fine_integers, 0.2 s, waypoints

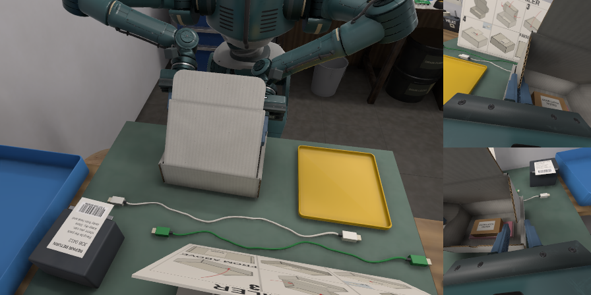R 481 -133 109, 85 6 -53, 10 -99 5, 31. L 524 76 105, 97 2 -26, 3 -100 3, 3. Base. Camera 994 70 585, -66 -12 -74, -17 99 -1
48130,-13287,10881,-27298,-1758,-15260,3112,52415,7633,10486,24833,660,19094,255,0,0,0

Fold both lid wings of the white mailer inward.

46905,-14461,12168,-27764,-4219,-14081,3112,52562,7681,10308,25022,635,19107,349,0,-1,1
